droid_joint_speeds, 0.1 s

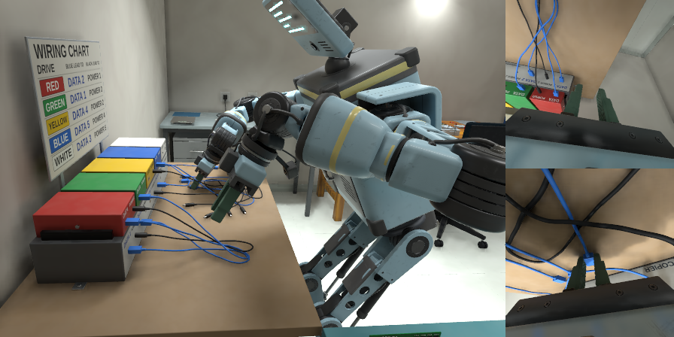R joints 100 39 -95 113 41 -83 95, 530 -182 815, 48 -13 -87, 26 96 0, 16. L joints 103 87 -65 131 75 -78 45, 451 391 1003, 49 1 -87, 0 100 1, 28. Torso joints 403. Base. Camera 458 948 1288, -11 -93 -34, -99 10 5

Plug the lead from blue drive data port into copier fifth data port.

[0.04, 0.07, 0.06, 0.34, 0.05, -0.25, 0.13, 1.00, 0.00, 0.00, 0.00, 0.00, 0.00, 0.00, 0.00, 0.75, 0.000, 0.000, 0.000, 0.00]
